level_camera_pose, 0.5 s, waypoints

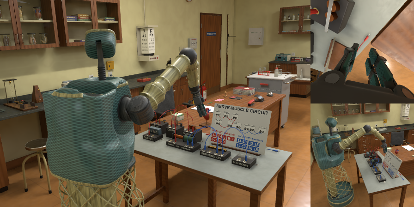R 362 631 2139, 29 95 -13, 39 1 92, 31. Base. Camera 817, -1 24 97, 100 4 0
R590658785529595487539501592031 B500500500

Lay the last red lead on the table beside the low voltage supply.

R602690783526594479564500577045
